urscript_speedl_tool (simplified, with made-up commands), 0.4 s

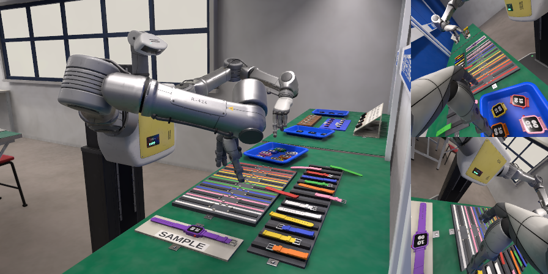R 62 298 820, 7 100 5, -30 -3 95, 104, tips 9 -10 133, 26 112 135, 6 113 135, -11 43 72. L 310 319 1355, 0 100 0, 39 0 92, 73, tips 9 10 133, 17 -111 135, 7 -47 81, -11 -43 72. Base. Camera 444, 0 24 97, 100 1 0

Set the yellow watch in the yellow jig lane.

right: speedl(in_tool([0.020, -0.012, 0.002, 0.05, 0.13, 0.02]), a=5)
right: rq_move(0)
right: set_thumb([0.000, 0.000, 0.000])
right: set_index([0.000, 0.000, 0.000])
right: set_middle([0.000, 0.000, 0.000])
right: set_ring([0.000, 0.000, 0.000])
left: speedl(in_tool([0.000, 0.000, 0.000, 0.00, 0.00, 0.00]), a=5)
left: rq_move(76)
left: set_thumb([0.000, 0.000, 0.000])
left: set_index([0.000, 0.000, 0.000])
left: set_middle([0.000, 0.000, 0.000])
left: set_ring([0.000, 0.000, 0.000])
set_base([0.000, 0.000, 0.000])
